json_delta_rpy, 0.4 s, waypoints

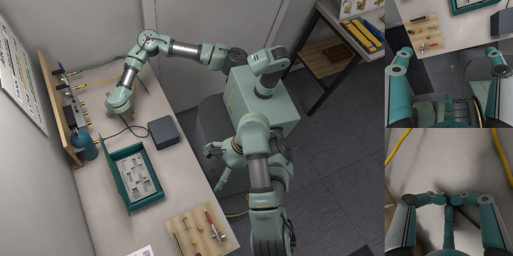R 589 -304 6, 19 -52 -83, -27 79 -55, 10, tips 0 -15 132, 11 6 133, -11 6 133. L 247 228 332, 17 1 -99, 44 -90 7, 142, tips 0 82 147, 71 -41 147, -71 -41 147. Base. Camera 474 484 1166, -17 -44 -88, -96 26 6

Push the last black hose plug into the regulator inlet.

{"right": {"position": {"x": 0.0, "y": -0.1, "z": -0.6}, "grip": 0.00, "thumb": {"thumb_x": 0.0, "thumb_y": 4.2, "thumb_z": -1.8}, "index": {"index_x": -5.3, "index_y": -2.5, "index_z": -3.7}, "middle": {"middle_x": 4.4, "middle_y": -2.5, "middle_z": -3.6}}, "left": {"position": {"x": -0.1, "y": 0.1, "z": 0.0}}}
